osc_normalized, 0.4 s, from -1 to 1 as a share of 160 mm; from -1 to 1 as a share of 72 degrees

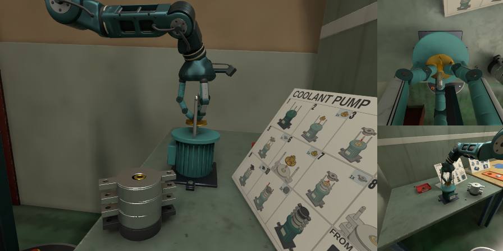R 596 14 180, 4 0 -100, -58 -81 -3, 14, tips 0 -16 152, 13 8 152, -12 7 152. Base. Camera 580 -582 287, -1 97 -23, 100 2 5

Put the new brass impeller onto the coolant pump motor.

[-0.001, 0.000, -0.138, 0.000, 0.000, 0.000, 1.00, 0.000, 0.000, 0.000, 0.005, -0.007, -0.001, 0.000, 0.000, 0.000, 0.000, 0.000, 0.000]
